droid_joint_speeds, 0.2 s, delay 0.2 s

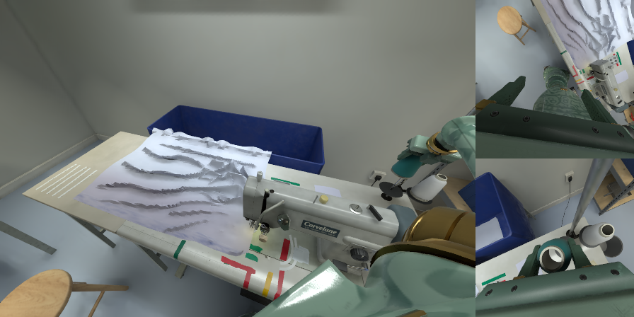R joints -32 57 64 78 78 -90 43, 221 -816 262, 27 -42 -87, -85 -52 -1, 50. L joints 158 27 -100 85 -95 141 -172, 332 130 692, 11 0 -99, 0 -100 0, 110. Torso joints 389. Base. Head -28 42. Camera 122 -40 673, 66 -35 -67, -47 -88 0

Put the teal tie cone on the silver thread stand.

[0.19, -0.13, -0.38, -0.26, -0.23, 0.51, -0.28, 0.60, 0.00, 0.00, 0.00, 0.00, 0.00, 0.00, 0.00, 0.00, 0.000, 0.000, 0.000, 0.00, 0.00, 0.00]
